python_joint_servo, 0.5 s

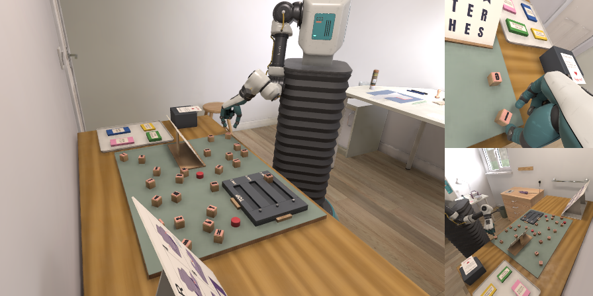R joints 10 0 95 -38 -104 83, 397 -335 81, 0 0 -100, -5 -100 0, 15, tips 15 26 124, 15 69 125, 6 43 74, -10 40 66, -22 39 59. Torso joints 436. Base. Camera 1531 -82 534, -87 -22 -44, -25 97 2
arm.servo_j([0.179, 0.007, 1.658, -0.657, -1.808, 1.447])
arm.gripper.move(0.015)
arm.move_thumb(0.015, 0.026, 0.124)
arm.move_index(0.015, 0.069, 0.125)
arm.move_middle(0.006, 0.043, 0.074)
arm.move_ring(-0.010, 0.040, 0.066)
arm.move_little(-0.022, 0.039, 0.059)
torso.move(0.436)
base.move(0.000, 0.000, 0.000)

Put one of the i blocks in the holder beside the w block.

arm.servo_j([0.178, 0.002, 1.660, -0.665, -1.809, 1.445])
arm.move_thumb(0.016, 0.026, 0.124)
arm.move_index(0.015, 0.068, 0.125)
arm.move_ring(-0.010, 0.040, 0.065)
arm.move_little(-0.021, 0.039, 0.059)
base.move(0.001, -0.001, 0.002)
